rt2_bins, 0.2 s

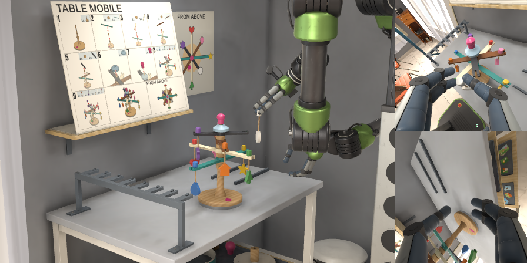R 326 -141 870, 70 3 -72, -70 26 -67, 37, tips 0 -28 145, 12 27 147, -12 26 147. L 382 -16 1083, 43 65 -62, 59 -72 -35, 11, tips 0 11 145, 12 -19 147, -12 -14 145. Base. Camera -534 1478 1405, 60 -77 -22, -79 -62 0

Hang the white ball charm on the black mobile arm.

0 128 128 128 128 128 128 180 128 128 128 128 128 128 128 128 128 137 123 109 126 126 129 255 128 128 128 128 128 128 128 128 128 128 128 128
